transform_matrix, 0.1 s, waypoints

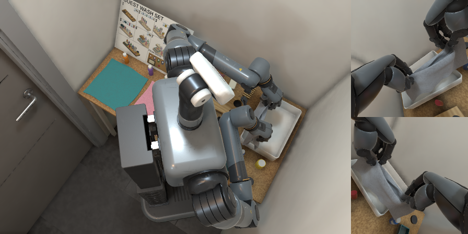R 380 54 216, 0 0 -100, 94 -34 0, 2, tips 14 42 121, 25 58 124, 6 62 127, -13 52 121. L 457 180 215, 0 0 -100, -76 65 0, 1, tips 21 -47 119, 25 -66 126, 6 -64 124, -14 -59 121. Base. Camera -35 -268 1408, 6 35 -93, 99 -17 0
right matrix: 0.343 0.939 -0.003 0.380 0.939 -0.343 0.002 0.054 0.001 -0.003 -1.000 0.216; gripper: 0.002; thumb: 0.014 0.042 0.121; index: 0.025 0.058 0.124; middle: 0.006 0.062 0.127; ring: -0.013 0.052 0.121
left matrix: -0.645 -0.764 -0.004 0.457 -0.764 0.645 0.003 0.180 0.000 0.005 -1.000 0.215; gripper: 0.001; thumb: 0.021 -0.047 0.119; index: 0.025 -0.066 0.126; middle: 0.006 -0.064 0.124; ring: -0.014 -0.059 0.121
base: 0.000 0.000 0.000

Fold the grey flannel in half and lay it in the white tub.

right matrix: 0.344 0.939 -0.002 0.386 0.939 -0.344 0.002 0.063 0.001 -0.003 -1.000 0.211; gripper: 0.000; thumb: 0.021 0.068 0.108; index: 0.023 0.040 0.116; middle: 0.006 0.046 0.119
left matrix: -0.644 -0.765 -0.002 0.465 -0.765 0.644 0.002 0.188 0.000 0.003 -1.000 0.210; gripper: 0.000; thumb: 0.021 -0.066 0.109; index: 0.023 -0.039 0.116; middle: 0.006 -0.058 0.121
